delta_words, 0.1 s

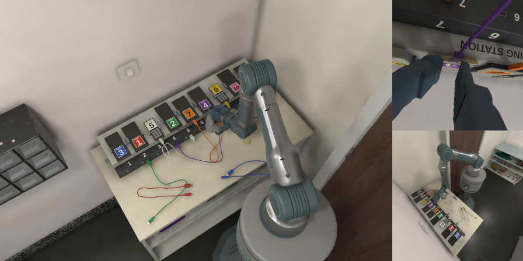R 29 1478 908, -55 52 65, -80 -13 -58, 21. Base. Camera 2403, -3 88 48, 100 3 0

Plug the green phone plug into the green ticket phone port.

R right 6 up 17 near 13 tipaway 3 ccw 6 tipright 10 B500500500
